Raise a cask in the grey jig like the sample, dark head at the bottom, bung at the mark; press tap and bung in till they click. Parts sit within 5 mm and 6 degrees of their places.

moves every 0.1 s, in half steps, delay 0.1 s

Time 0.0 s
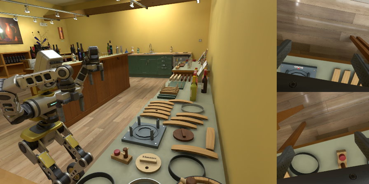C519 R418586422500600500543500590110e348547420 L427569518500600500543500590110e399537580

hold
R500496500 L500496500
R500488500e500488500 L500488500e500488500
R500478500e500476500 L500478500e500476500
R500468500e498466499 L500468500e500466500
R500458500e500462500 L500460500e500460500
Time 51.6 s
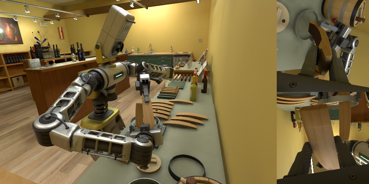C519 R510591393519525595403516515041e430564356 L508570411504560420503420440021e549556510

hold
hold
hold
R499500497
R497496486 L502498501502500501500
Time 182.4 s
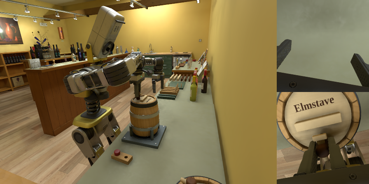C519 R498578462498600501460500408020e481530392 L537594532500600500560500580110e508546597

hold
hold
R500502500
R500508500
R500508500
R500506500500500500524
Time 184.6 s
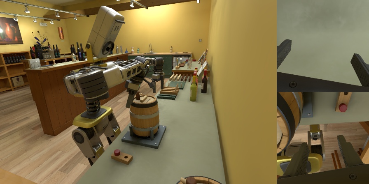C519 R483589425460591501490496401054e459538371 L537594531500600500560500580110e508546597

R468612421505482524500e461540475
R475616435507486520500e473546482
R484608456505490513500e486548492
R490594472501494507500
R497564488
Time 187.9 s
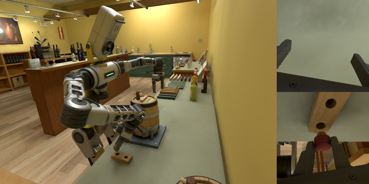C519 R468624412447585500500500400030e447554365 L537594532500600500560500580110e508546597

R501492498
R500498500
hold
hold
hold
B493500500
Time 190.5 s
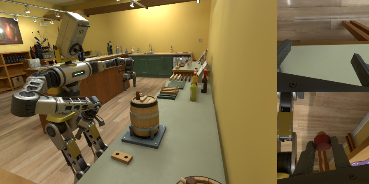C519 R413622435449586500500500400030e392554387 L482594554500600500560500580110e453546620

R536496528494512469500
R553496540491518455500
R572494550489524439500
R585490560491528429500
R591486562494530426500
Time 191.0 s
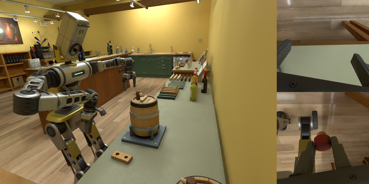C519 R432620448499600497477496403030e395553388 L482594554500600500560500580110e453546620

R593482563498530423500
R593480563502530423500
R595478564508528423500
R595476562513526423500
R594474559515524424500
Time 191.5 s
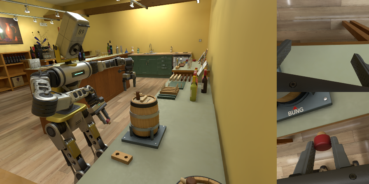C519 R457614465564577494459526412030e408561396 L482594554500600500560500580110e453546620

R586476549514520430500
R575478538514516441500
R560486523511510459500
R543492512506504476500e512512518
R523498503503502488500e508500508
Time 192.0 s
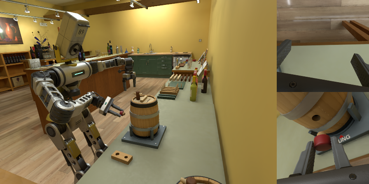C519 R474610472588547492467550420030e415572406 L482594554500600500560500580110e453546620

Re502500501
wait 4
R501500498
hold
hold
hold
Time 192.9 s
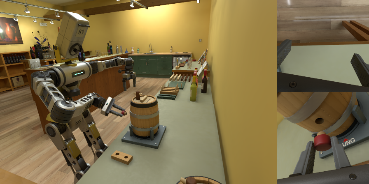C519 R474610472588546492467550420030e415572406 L482594554500600500560500580110e453546620

R508500497
R516500494
R524500490
R529500488
R530500486
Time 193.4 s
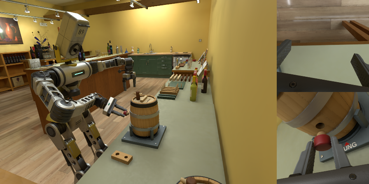C519 R480610470588546492467550420030e415571405 L482594554500600500560500580110e453546620

R527500487
R523500488
R517500490
R518500488
R519500486
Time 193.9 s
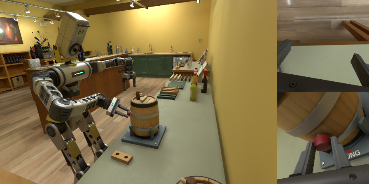C519 R483610468588547493467551420030e414570404 L481594554500600500560500580110e453546620

hold
hold
R509502493
R506502496
R503502499
R502502501
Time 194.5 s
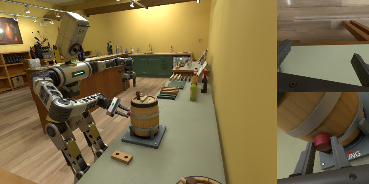C519 R483610468588546493467551420030e415570405 L482594554500600500560500580110e453546620

hold
hold
hold
R503500499500500500516
hold
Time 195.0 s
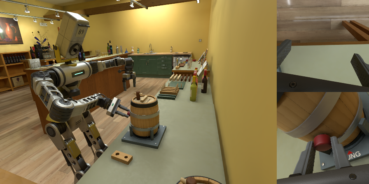C519 R483610468588546492467551420045e415570405 L482594554500600500560500580110e453546620

R500502500
hold
R497502501498502499500
R497500501496506494500
R495500502492512484500
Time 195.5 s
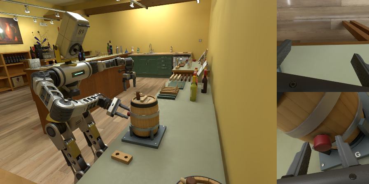C519 R483610468590543488466550420046e415571406 L482594554500600500560500580110e453546620

R492500503489518476500
R490500502486522470500
R490500504485522468500e522538551
R489498506486520466500e521534552
R489496506487518464500e512536549
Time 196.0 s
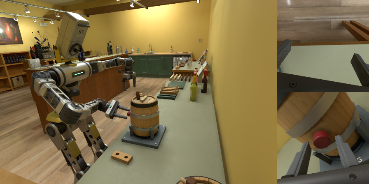C519 R481610469594516469465550421046e421581418 L482594554500600500560500580110e453546620

R490498504490514472500e498540536
R493500501493510482500e491532522
hold
R497500501
R499500502500500500467
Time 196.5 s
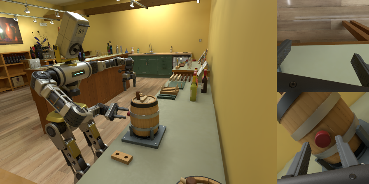C519 R479609470592500461466550420046e420587423 L482594554500600500560500580110e453546620

hold
hold
hold
R501500498e494506498
R504500495e492508494
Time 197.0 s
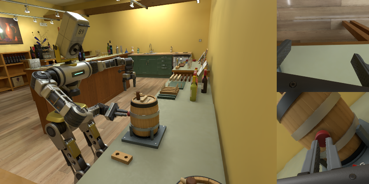C519 R479609470592500461466550420013e419588423 L482594554500600500560500580110e453546620

R509500493e490510493
R515500491e490508493
R515502489e492504492
R516500487
R524500484
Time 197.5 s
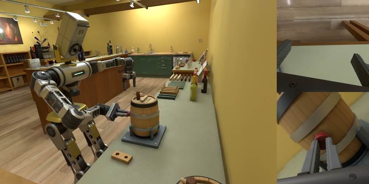C519 R481609469593500462467550420013e417589422 L481594554500600500560500580110e453546620

R528500479
R530500480
R530502480
hold
hold
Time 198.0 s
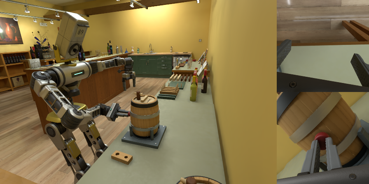C519 R482609468593500462468551420013e417589421 L481594554500600500560500580110e453546620

hold
R519502486
R513502490
R503502499
R493502506e493512506
R492500508e487518505
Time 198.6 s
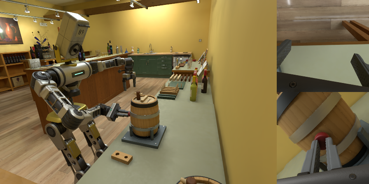C519 R481610469592500461467550420013e417590422 L482594554500600500560500580110e453546620

R493500506500500500533e488516503
hold
hold
hold
hold
R505500498
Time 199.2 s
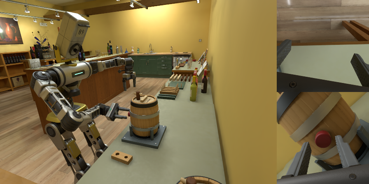C519 R481609469592500461467550420046e415592422 L482594554500600500560500580110e453546620

R513500495
R521500491
R522500490
R516500494
hold
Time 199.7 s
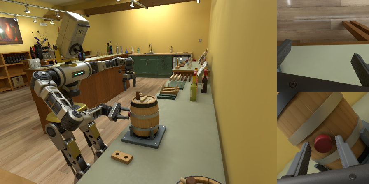C519 R485609467592500461467550420046e416591421 L482594554500600500560500580110e453546620

hold
R500500500500500500460
R500500500500500500460
R500500500500500500460
R500500500500500500490
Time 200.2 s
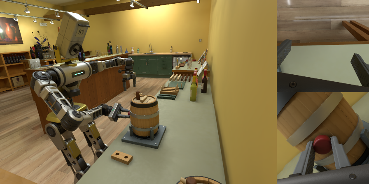C519 R485610467592500461467550420029e416591421 L482594554500600500560500580110e453546620

R500500500500500500490
R497500501500500500490
R495500502
R492500503
R491498505
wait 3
R492500503500500500520
